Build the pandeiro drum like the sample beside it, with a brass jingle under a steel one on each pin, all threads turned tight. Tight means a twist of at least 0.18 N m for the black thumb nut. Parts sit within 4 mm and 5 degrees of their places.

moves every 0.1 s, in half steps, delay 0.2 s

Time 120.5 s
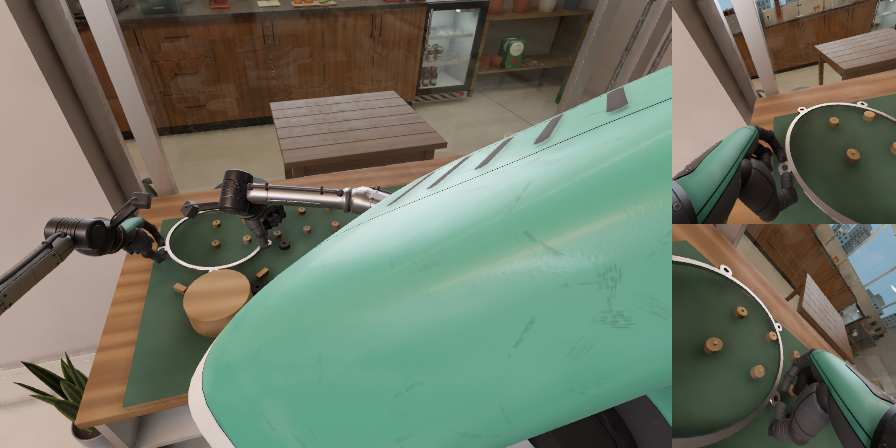C541 R460635398518598500494501600010t517523606i520553608m506544574r490541566l478539560e538585345 L403633385535592519547501411007t518469607i520439609m507456563r490459557l478459552e401581264

R554448431500520500500t500504501m500500501e522480507 L547446469500520500500
R566472420500520500500t500504501i499501502r500500501l500500501e535490512 L559472458501520499500
R570490416499520499500e538498512 L567492451500520500500
R569496418499518499500t500505500e536488508 L567498451500520500500
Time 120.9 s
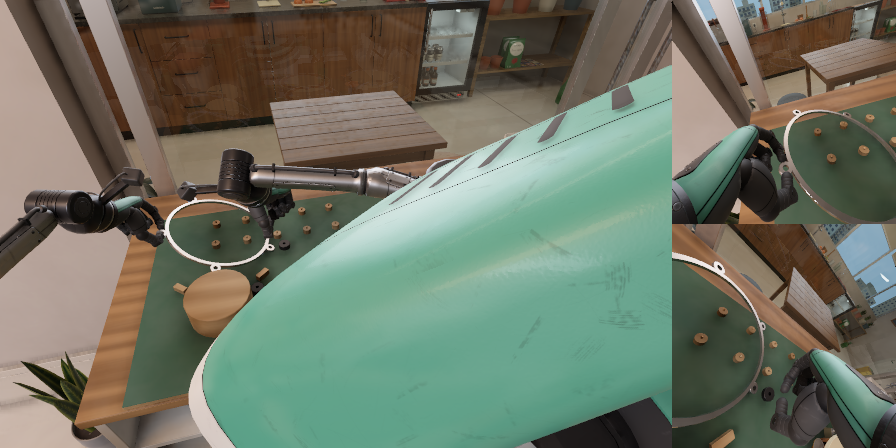C541 R469622386517598499506500600001t517531606i519551608m506543574r490540566l479539560e547577348 L412620380537592514534501406008t520470608i520439608m507455562r490458556l478458551e400577260

R570504416499518499500t500505500e531470502 L575506449497520500500
R571504418499518499500t500505500e530454495 L578506452499520499500
R571502421497520497500t500505500e528444489 L569502454500518500500t500494498i500505499r500499500
R567500419497520497500t500505500e522438480 L565500453500518500500t499505504i498496505m500501509r500502507l501503506
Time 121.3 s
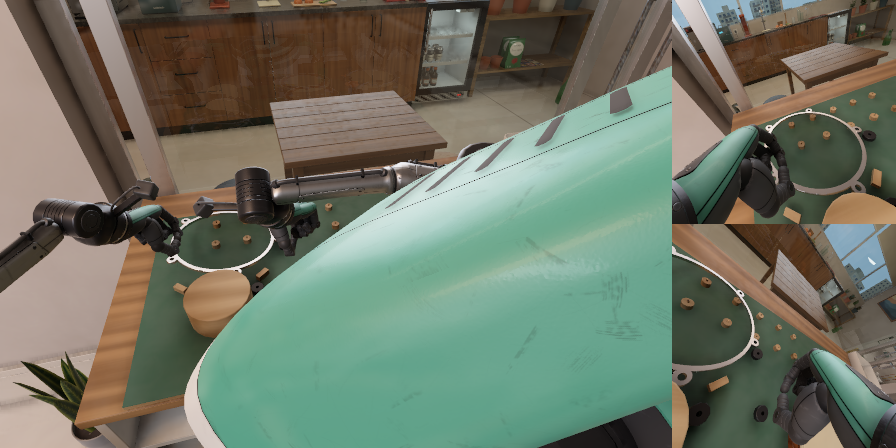C541 R481621372517599498517499599000t517536606i519551608m506543574r490540566l479539560e555573349 L423620371538592510524501403000t518461603i521449603m507455562r490458556l478458551e399577255

R544502442t500505500e508460485 L543504464t499502503i499500504m500501512r500502510l501503509
R519500473499506499500t500502499i500498499e496490496 L519500483500506500500t499500502
R505502493t501502498i501497498m500500497r500500498l500500498 Lt500497501
Rr500500497l500500497 Lt500496500
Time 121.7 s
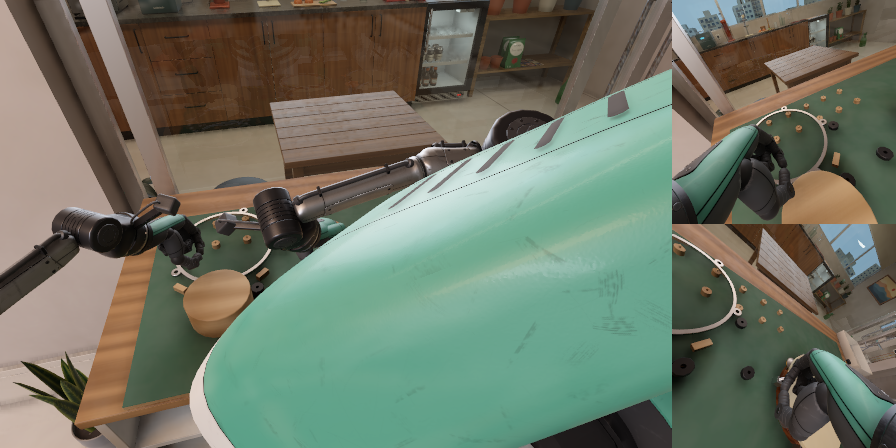C541 R492621359517598496527500596000t517540607i519552608m506543574r490540566l479539560e562559345 L434620364538592507514502401000t517463606i519448607m507456573r490460565l479461559e398577250

Rm500500497r500500497 Lt500495500
Rt500502499m500500497r500500497l501501498 Lt500498499i500502499
R503500497m500500497 L503500495i500503499m500500498r500500498l500500498
R500504500500494500500t500501499i500499499m500500499r500501499e489508502 L500502500500502503500t501501499i500500499
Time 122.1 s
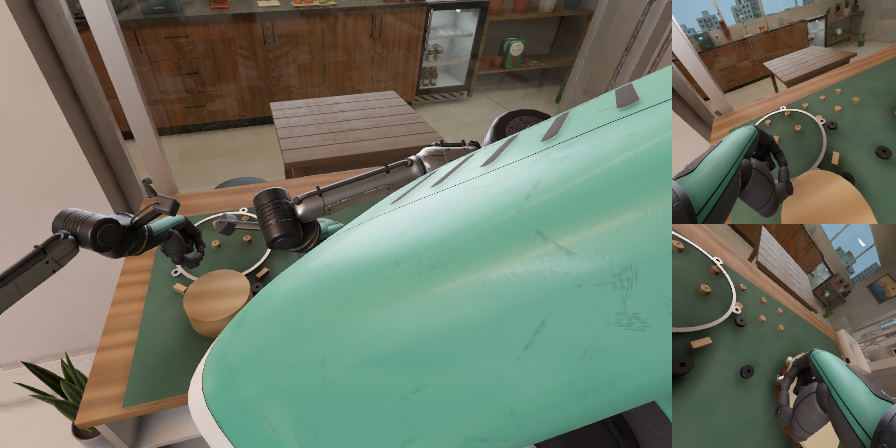C541 R492621359518598495527500596000t518540606i520551608m506544571r490540562l479539557e562559345 L434620364539592507514501401000t517460607i519448608m507456574r490460566l479461560e398577250

R491506505501488501500t500495501i499506500m500500502r500500502l500500501e490498498 L495506510501504507500t500508501i499491500m500500499r500500499l500500499
R482510510500478503500t500491500i498512500m500500505r500501503l500499503e490498498 L489510521503510513500t500514501i498481500m500500501r500500501l500500501
R474512515498470504500t500490501i498513500r500500504e493510504 L484512530505514517500t499516501i497481500r500500502
R471516518498464504500r500500502e492522509 L479512537506516519500i498487500
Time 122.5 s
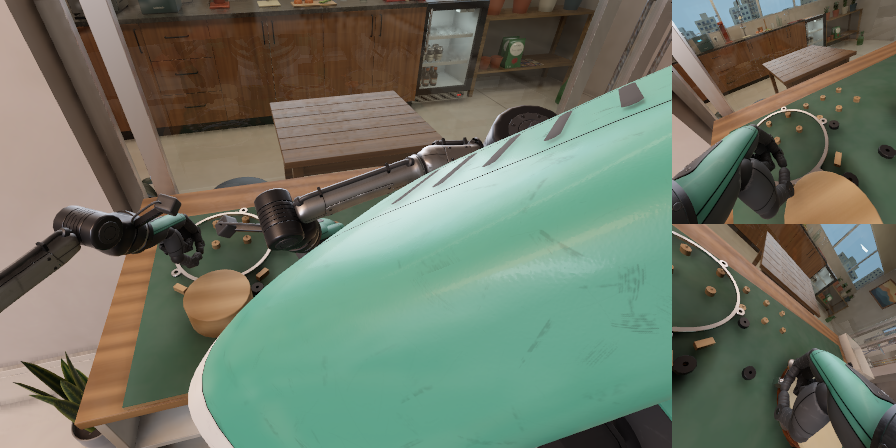C541 R490622361517598497519500598000t518536607i519556607m507543571r490540563l479540557e562557344 L433621367535594506510503401004t517467607i518440608m507456573r490460565l479461558e398577253

R469516519498462504500t500497500r500500502l500500501e495534515 L481514541506516522500t499506500
R469516519498462504500r500500501e500540518 L481514541507516523500t500502499
R471516518497462505500 L479516540507516523500
R471516518498462507500 L476516540507516523500
